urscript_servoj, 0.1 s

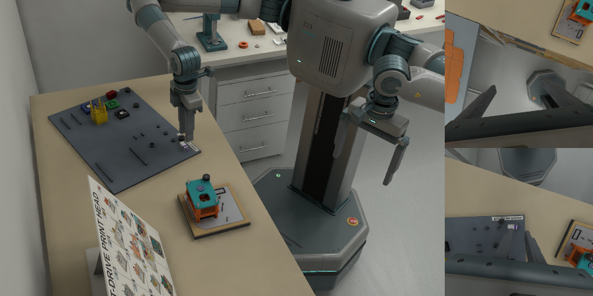R joints 98 42 -102 117 -88 81 94, 532 -186 87, 0 1 -100, 33 94 1, 32. L joints 109 66 -87 124 109 -103 61, 453 347 251, 0 0 -100, 0 -100 0, 128. Torso joints 642. Base. Camera 1342 647 1043, -58 -49 -66, -67 74 4
servoj([1.7082, 0.7295, -1.7809, 2.0479, -1.5380, 1.4117, 1.6420]) # right
rq_move(190) # right
servoj([1.9104, 1.1464, -1.5133, 2.1685, 1.8986, -1.7899, 1.0639]) # left
rq_move(0) # left
set_torso([0.642])
set_base([0.000, 0.000, 0.0000])

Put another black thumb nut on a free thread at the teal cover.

servoj([1.6741, 0.8553, -1.8089, 2.1398, -1.6036, 1.4014, 1.2866]) # right
servoj([1.9101, 1.1462, -1.5138, 2.1676, 1.8972, -1.7903, 1.0631]) # left
set_base([0.000, 0.000, -0.0004])
